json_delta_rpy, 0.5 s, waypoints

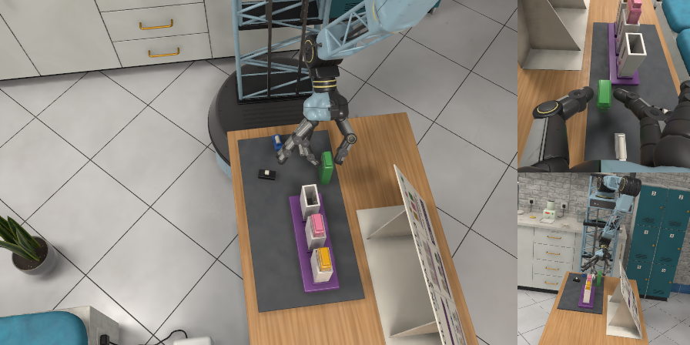R 562 50 109, 74 0 -68, 0 -100 0, 34, tips 0 -30 175, 30 124 157, 0 27 178, -30 123 158. Camera 1148 -178 1229, -45 3 -89, 9 100 -1

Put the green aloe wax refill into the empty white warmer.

{"arm": {"position": {"x": -0.6, "y": -0.2, "z": 0.6}, "grip": 0.12, "thumb": {"thumb_x": 0.0, "thumb_y": 7.0, "thumb_z": -0.1}, "index": {"index_x": 0.0, "index_y": -0.4, "index_z": 0.4}, "middle": {"middle_x": 0.0, "middle_y": -9.4, "middle_z": 0.0}, "ring": {"ring_x": 0.0, "ring_y": 1.8, "ring_z": -1.6}}}
